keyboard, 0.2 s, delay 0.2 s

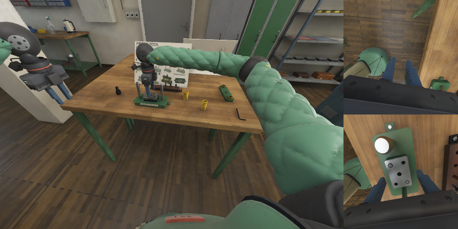R -125 374 599, 0 100 0, 14 0 99, 75. L -449 284 392, 0 100 0, 30 0 95, 26. Camera 1315, 0 69 73, 100 0 0

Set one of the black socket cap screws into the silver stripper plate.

R> d26 r6 w37 q9
